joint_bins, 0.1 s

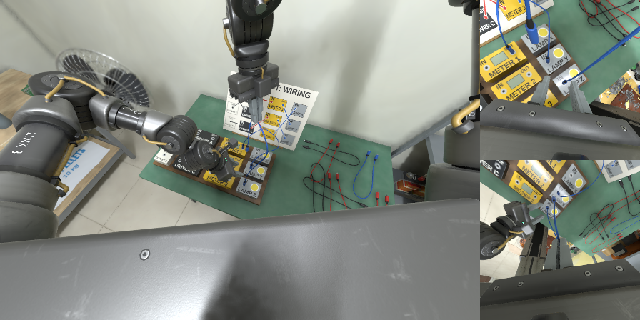R joints 127 5 -115 104 -67 44 -23, 429 -80 404, -22 -12 -97, 47 -88 0, 3. L joints 83 17 -113 123 -37 -33 104, 386 -21 173, 15 -54 -83, -96 -27 0, 39. Torso joints 875. Base. Camera 116 -5 733, 49 -5 -87, -9 -100 0

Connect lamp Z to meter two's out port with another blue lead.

128 128 128 128 128 128 128 0 136 131 133 123 125 145 127 90 128 128 128 128
